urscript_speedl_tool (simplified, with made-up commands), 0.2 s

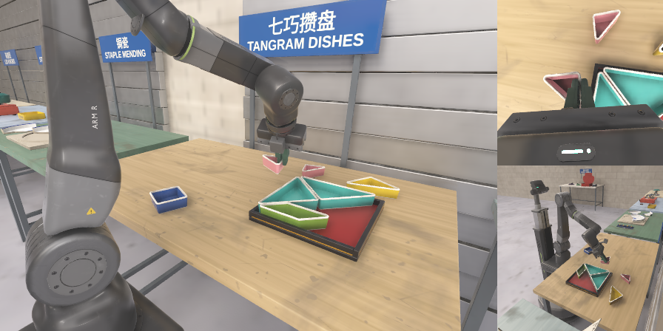R 92 225 670, 13 84 52, 93 9 -37, 3. Base. Camera 320, 0 34 94, 100 0 0

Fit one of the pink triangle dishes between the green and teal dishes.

speedl(in_tool([-0.082, 0.117, -0.061, 0.37, -0.05, -0.57]), a=5)
rq_move(255)
set_base([0.000, 0.000, 0.00])
